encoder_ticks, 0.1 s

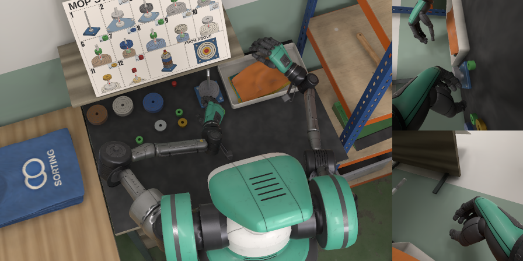R joints 46 5 5 46 115 -58 -104, 710 -119 134, 62 71 -34, 27 21 94, 20, tips 15 29 124, 21 64 125, 4 65 125, -12 64 122, -28 67 109. L joints 84 37 -109 113 3 -72 44, 538 88 52, 58 49 -65, -70 71 -8, 30, tips 15 -24 125, 21 -69 126, 4 -70 125, -12 -70 122, -27 -72 109. Torso joints 248. Base. Camera -278 143 1709, 41 -1 -91, -12 -99 -4
2573,2106,2104,2566,3355,1393,865,20,15,29,124,21,64,125,4,65,125,-12,64,122,-28,67,109,3005,2466,810,3336,2084,1230,2552,30,15,-24,125,21,-69,126,4,-70,125,-12,-70,122,-27,-72,109,248,0,0,2048

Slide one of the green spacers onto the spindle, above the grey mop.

2572,2106,2103,2569,3355,1394,866,20,15,29,125,21,64,125,4,65,125,-12,65,122,-28,67,109,3022,2536,794,3378,2055,1306,2529,30,15,-25,124,21,-69,126,4,-70,125,-12,-70,122,-27,-72,109,248,0,0,2048
